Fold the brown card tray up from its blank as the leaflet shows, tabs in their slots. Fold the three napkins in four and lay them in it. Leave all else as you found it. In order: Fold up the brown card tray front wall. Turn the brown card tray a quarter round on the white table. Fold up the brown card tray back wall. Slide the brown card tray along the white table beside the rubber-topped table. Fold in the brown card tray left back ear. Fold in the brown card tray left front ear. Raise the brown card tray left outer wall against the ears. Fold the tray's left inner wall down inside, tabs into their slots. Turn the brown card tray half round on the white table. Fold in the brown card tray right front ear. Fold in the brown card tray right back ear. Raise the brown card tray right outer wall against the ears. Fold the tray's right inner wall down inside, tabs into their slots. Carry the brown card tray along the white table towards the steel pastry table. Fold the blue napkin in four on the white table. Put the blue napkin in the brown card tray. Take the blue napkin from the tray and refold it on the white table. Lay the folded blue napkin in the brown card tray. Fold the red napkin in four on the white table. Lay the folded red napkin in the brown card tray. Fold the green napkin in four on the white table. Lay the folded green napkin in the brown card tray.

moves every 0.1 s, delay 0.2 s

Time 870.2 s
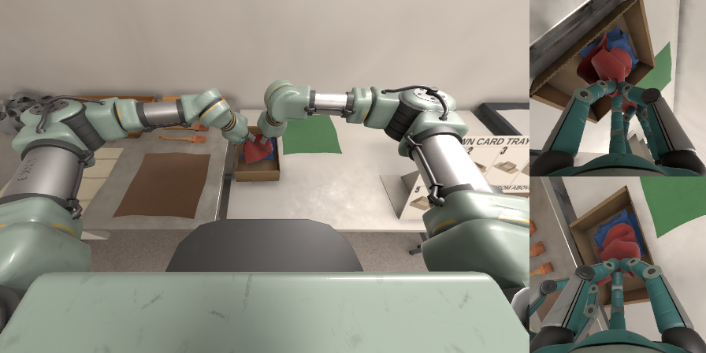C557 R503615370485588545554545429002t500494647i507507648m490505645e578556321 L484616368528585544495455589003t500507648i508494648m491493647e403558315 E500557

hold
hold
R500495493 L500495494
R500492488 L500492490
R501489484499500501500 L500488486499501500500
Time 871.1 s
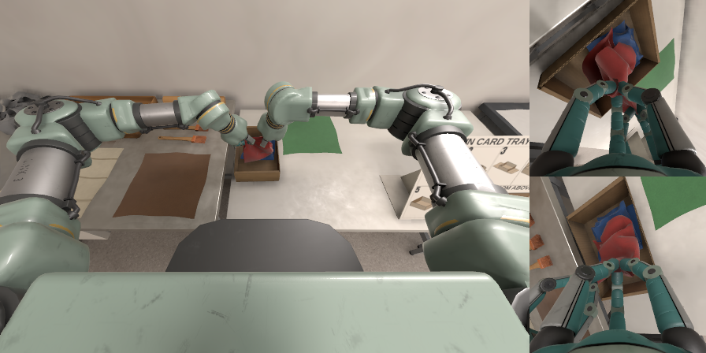C557 R503613365484589543554544429002t500494647i507507648m490505645e580555321 L484615364529586543496457590003t500507648i508494648m491493647e401557314 E500557

R500489484499500500500 L501489485
R501489484498500500500 L500488485
R500490483 L500489485499500500500
R501489484 L500489486
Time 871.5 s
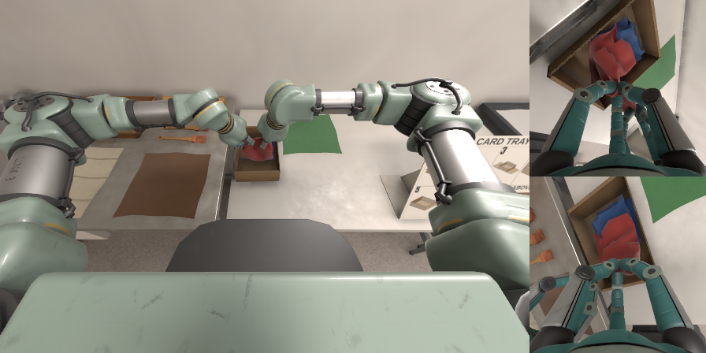C557 R503610360484589543554544428002t500494647i507507648m490505645e581552321 L484612359528586542496457590003t500507648i508494648m491493647e400554314 E500557

R500490485499500500500 L500490486499501500500
R501493489 L500492490499501500500e500494500
Le499494500
R501498497
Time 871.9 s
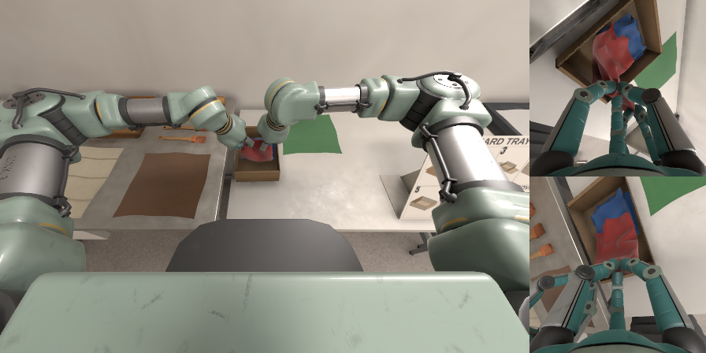C557 R503607355484590541554543428002t500494647i507507648m490505645e581548321 L484608355528587541496458591003t500507648i508494648m491493647e399552313 E500557

hold
hold
hold
hold
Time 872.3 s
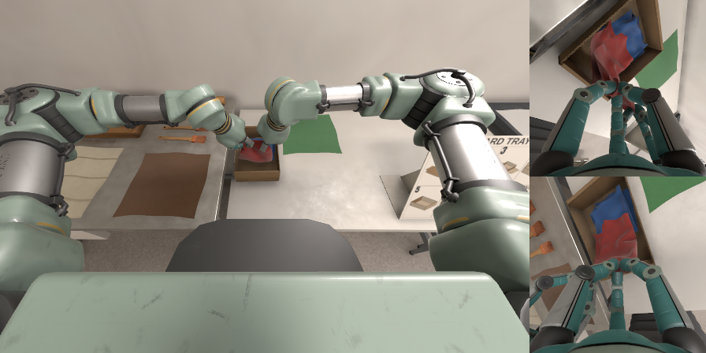C557 R503606354484590541554542427002t500494647i507507648m490505645e581547321 L484607354529587540497459591003t500507648i508494648m491493647e399550313 E500557

R500502497 L501502497499500500500
R500505496499499500500 L501505495498500500500
R500508494498499500500 L501509494
R501509495497499500500 L501510494497500500500
R501509495497500500500 L501510494497501500500
R501510496497500500500 L501509495497501500500
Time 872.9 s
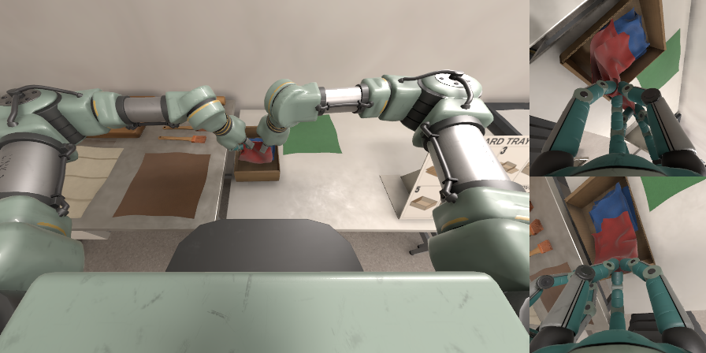C557 R503608353484590540555542427002t500494647i507507648m490505645e581548321 L484609353529588539497460592003t500507648i508494648m491493647e399551313 E500557

R500509497497499500500 L501509496497501500500
R500509498497499500500 L500510497
R500509499497499500500 L500510498497501500500
R501510500497500500500 L500510499497501500500
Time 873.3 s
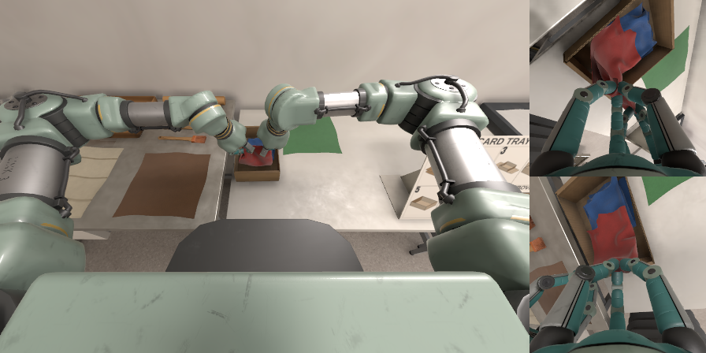C557 R503611352484592536555539426002t500494647i507507648m490505645e581551321 L484613351529589536498463593003t500507648i508494648m491493647e399553313 E500557

R500510500497499500500 L500509500497501500500
R500509501 L501509500
R500506500498499500500 L501506499498501500500
R501502500499500500500
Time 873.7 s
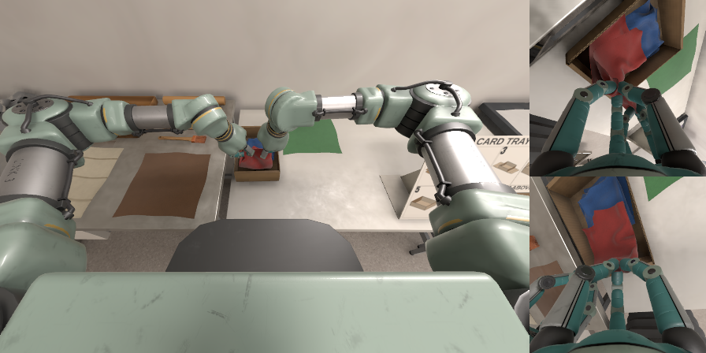C557 R503615352484593533555536425002t500494647i507507648m490505645e581553321 L484616351530590532499467594003t500507648i508494648m491493647e399556313 E500557

hold
hold
hold
hold
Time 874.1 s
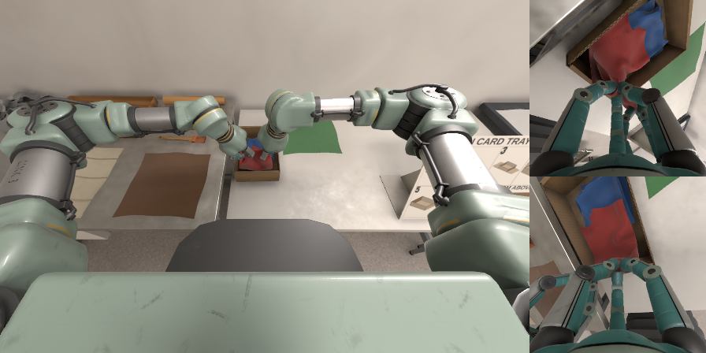C557 R503617352484594531556535425002t500494647i507507648m490505645e581554320 L484618351530590530500468595003t500507648i508494648m491493647e400557313 E500557

R500501504501500499500 L500501504501500500500
R500503509501500497500 L500503509
R500505514501500496500 L500505513501499499500
R500506515501500496500 L500505515501499499500
R501506516501501496500 L500505515
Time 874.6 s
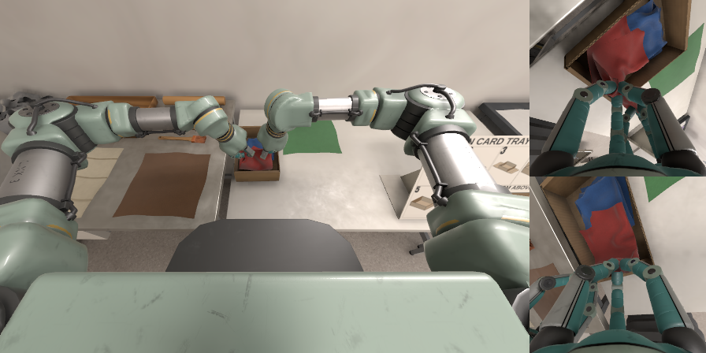C557 R503617354485594532556534425002t500494647i507507648m490505645e580555321 L484619353530590531500468595003t500507648i508494648m491493647e400557313 E500557

R501507515501500496500 L500505514502500499500
R501507515501500496500 L500506513
R501508515501500497500 L500507513
R500509515501500497500 L500508514
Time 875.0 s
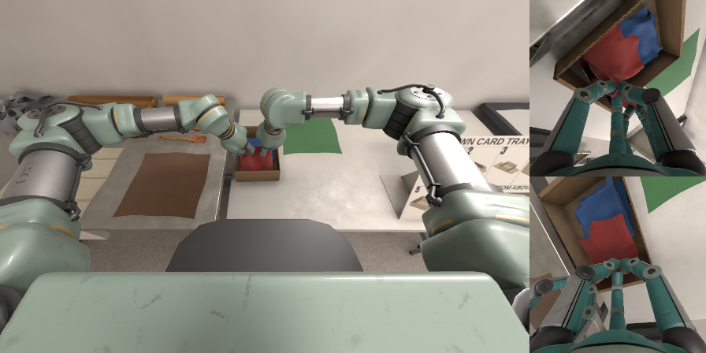C557 R503620360490594533558532425002t500494647i507507648m490505645e576555322 L484621358531590532498467594003t500507648i508494648m491493647e401559313 E500557

R500510515500500497500 L501509514500500499500
R501510515500500497500 L501509514
R501511514500500497500 L501510513
R501511513501500497500 L501510512
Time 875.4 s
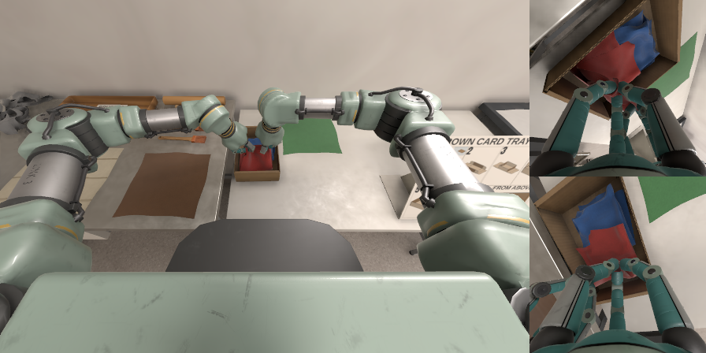C557 R503623364493594533559531425002t500494647i507507648m490505645e573557322 L484624362531589533498466594003t500507648i508494648m491493647e402561314 E500557

R501512512501500497500 L501510512
R501512512501500497500 L501510511
R501512511500500497500 L500511510
R501512511500500497500 L501512510
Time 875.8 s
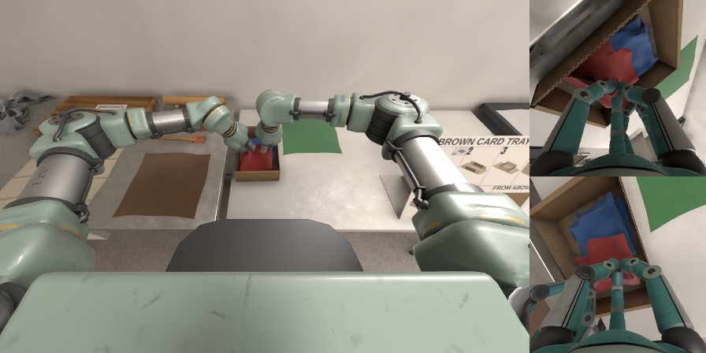C557 R503628370497594533560528425002t500494647i507507648m490505645e569560322 L484628368532589532498466594003t500507648i508494648m491493647e405564314 E500557

R501512510500500497500 L501511509
L500507507
R501504503 L500503503
hold
